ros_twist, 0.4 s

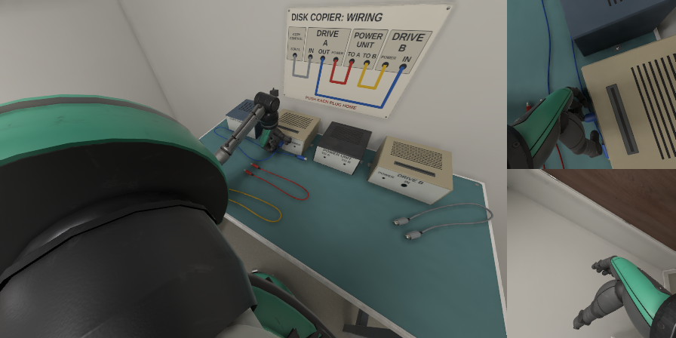R 317 -470 480, 87 47 17, 49 -87 -8, 96, tips 15 -12 123, 21 106 124, 4 106 125, -13 107 122, -28 104 102. L 493 414 32, 45 -49 -74, 36 -66 66, 31, tips 14 -16 108, 16 -79 109, 6 -44 70, -10 -41 61, -22 -40 57. Base. Head 50 45. Camera 98 63 506, 37 54 -75, 77 -64 -8

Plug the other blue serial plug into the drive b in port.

right_twist: {linear: {x: 0.000, y: 0.000, z: 0.000}, angular: {x: 0.00, y: 0.00, z: 0.00}}
right_gripper: {position: 0.096}
right_thumb: {thumb_x: 0.000, thumb_y: 0.000, thumb_z: 0.000}
right_index: {index_x: 0.000, index_y: 0.000, index_z: 0.000}
right_middle: {middle_x: 0.000, middle_y: 0.000, middle_z: 0.000}
right_ring: {ring_x: 0.000, ring_y: 0.000, ring_z: 0.000}
right_little: {little_x: 0.000, little_y: 0.000, little_z: 0.000}
left_twist: {linear: {x: -0.020, y: 0.009, z: 0.040}, angular: {x: 0.01, y: -0.01, z: 0.00}}
left_gripper: {position: 0.034}
left_thumb: {thumb_x: 0.000, thumb_y: 0.000, thumb_z: 0.000}
left_index: {index_x: 0.000, index_y: 0.000, index_z: 0.000}
left_middle: {middle_x: 0.000, middle_y: 0.001, middle_z: 0.003}
left_ring: {ring_x: 0.000, ring_y: 0.005, ring_z: 0.006}
left_little: {little_x: -0.001, little_y: 0.000, little_z: 0.003}
cmd_vel: {linear: {x: 0.000, y: 0.000}, angular: {z: 0.000}}
head: {pan: 0.00, tilt: 0.00}
